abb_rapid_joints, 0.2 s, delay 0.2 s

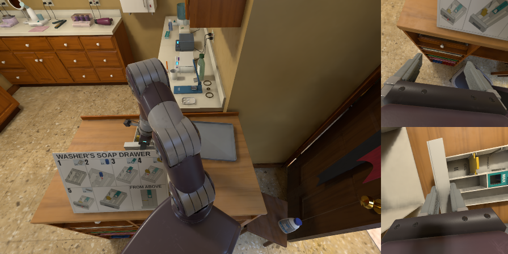R joints 27 27 24 109 59 19 62, 425 -307 106, 27 18 -95, 56 -83 1, 27. L joints 32 1 51 125 101 41 -6, 333 193 136, 47 -45 -75, -77 -63 -11, 94. Torso joints 783. Base. Head -57 51. Camera -16 -64 794, 35 -53 -77, -84 -55 0
T_ROB_R: MoveAbsJ [27.4,27.2,23.6,109.4,58.6,19.3,62.4], vmax, fine, tool0;
T_ROB_R: g_MoveTo 27.0;
T_ROB_L: MoveAbsJ [32.4,1.3,51.4,124.9,101.0,40.5,-5.6], vmax, fine, tool0;
T_ROB_L: g_MoveTo 94.0;
Set_torso [783.0];
Set_base [0.0,0.0,0.0];
Set_head [-56.7,50.7];

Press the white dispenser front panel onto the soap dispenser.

T_ROB_R: MoveAbsJ [27.7,26.1,24.5,109.1,58.5,19.8,62.4], vmax, fine, tool0;
T_ROB_R: g_MoveTo 0.4;
T_ROB_L: MoveAbsJ [32.4,0.2,49.6,126.4,99.5,40.3,-3.6], vmax, fine, tool0;
Set_torso [774.9];
Set_base [0.1,-0.1,0.0];
